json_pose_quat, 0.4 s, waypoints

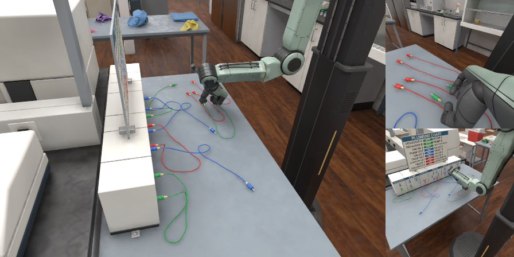R 413 -131 38, 27 -36 -89, -91 -38 -13, 10, tips 22 36 129, 23 77 131, 8 52 90, -13 49 79. Base. Camera 685 953 680, -15 -80 -58, -98 18 0
{"arm": {"position": [0.413, -0.131, 0.038], "rotation": [0.071, 0.802, -0.550, 0.220], "gripper": 0.010, "thumb": [0.022, 0.036, 0.129], "index": [0.023, 0.077, 0.131], "middle": [0.008, 0.052, 0.090], "ring": [-0.013, 0.049, 0.079]}, "base": [0.000, 0.000, 0.000]}

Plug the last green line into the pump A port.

{"arm": {"position": [0.418, -0.154, 0.032], "rotation": [0.089, 0.809, -0.548, 0.194], "thumb": [0.022, 0.035, 0.129], "index": [0.023, 0.078, 0.131]}}
